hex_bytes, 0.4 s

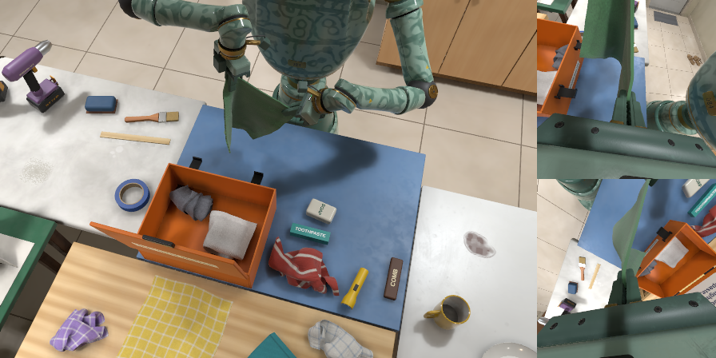R -121 996 827, -12 99 -7, 51 0 -86, 3. L 33 1108 824, -70 66 28, 37 0 93, 3. Base. Camera 1368, -2 88 48, 100 2 0

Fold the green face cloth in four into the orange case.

8127548AB8588CBAA6FEF7CE82F77C8316527DBFF4800800800
